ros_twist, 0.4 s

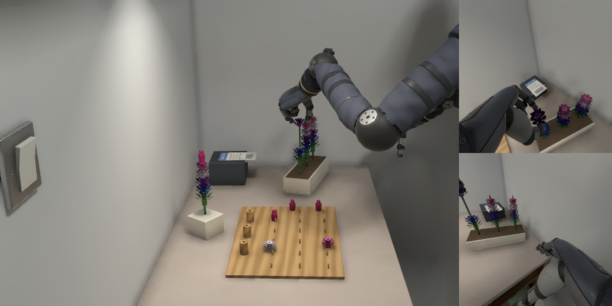R 335 -147 104, 34 37 -86, 78 -63 3, 96, tips 15 -12 123, 21 106 124, 4 106 125, -13 107 122, -28 104 102. L 561 3 217, -4 -42 -91, -100 7 1, 19, tips 15 -23 124, 16 -69 125, 7 -45 63, -10 -42 56, -22 -42 51. Camera 115 1601 652, 36 -88 -30, -93 -37 -5

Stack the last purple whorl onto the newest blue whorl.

right_twist: {linear: {x: 0.000, y: 0.000, z: 0.000}, angular: {x: 0.00, y: 0.00, z: 0.00}}
right_gripper: {position: 0.096}
right_thumb: {thumb_x: 0.000, thumb_y: 0.000, thumb_z: 0.000}
right_index: {index_x: 0.000, index_y: 0.000, index_z: 0.000}
right_middle: {middle_x: 0.000, middle_y: 0.000, middle_z: 0.000}
right_ring: {ring_x: 0.000, ring_y: 0.000, ring_z: 0.000}
right_little: {little_x: 0.000, little_y: 0.000, little_z: 0.000}
left_twist: {linear: {x: 0.001, y: -0.002, z: -0.068}, angular: {x: 0.00, y: 0.00, z: 0.00}}
left_gripper: {position: 0.004}
left_thumb: {thumb_x: 0.000, thumb_y: 0.000, thumb_z: 0.000}
left_index: {index_x: 0.000, index_y: 0.000, index_z: 0.000}
left_middle: {middle_x: 0.000, middle_y: 0.000, middle_z: 0.000}
left_ring: {ring_x: 0.000, ring_y: 0.000, ring_z: 0.000}
left_little: {little_x: 0.000, little_y: 0.000, little_z: 0.000}
